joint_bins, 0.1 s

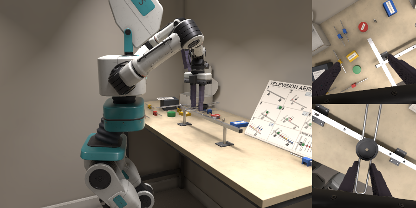R joints 127 19 -114 105 -58 74 34, 390 -51 151, 0 -1 -100, 65 -76 0, 32. L joints 136 59 -98 106 112 -107 49, 405 300 312, 19 3 -98, 0 -100 -3, 128. Torso joints 308. Base. Camera 119 -1351 452, 5 98 -21, 100 -6 -1

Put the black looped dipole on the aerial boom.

129 113 132 120 132 127 145 45 128 128 128 128 128 128 128 255 128 128 128 128
